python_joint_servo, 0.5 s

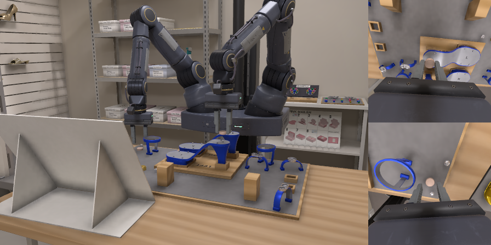R joints 16 33 -4 118 -39 28 -2, 377 -308 830, 0 0 -100, 30 -95 0, 37. L joints -17 43 -2 89 -22 56 31, 505 93 940, 0 0 -100, 1 -100 0, 26. Torso joints 530. Base. Camera 1524 409 1199, -89 -40 -22, -40 91 -2
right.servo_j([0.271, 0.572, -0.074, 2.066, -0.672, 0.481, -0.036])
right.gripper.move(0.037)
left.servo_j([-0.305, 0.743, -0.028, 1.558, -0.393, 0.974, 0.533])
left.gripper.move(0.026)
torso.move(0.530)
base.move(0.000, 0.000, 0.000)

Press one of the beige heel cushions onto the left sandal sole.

left.servo_j([-0.306, 0.749, -0.029, 1.579, -0.397, 0.952, 0.536])
left.gripper.move(0.016)
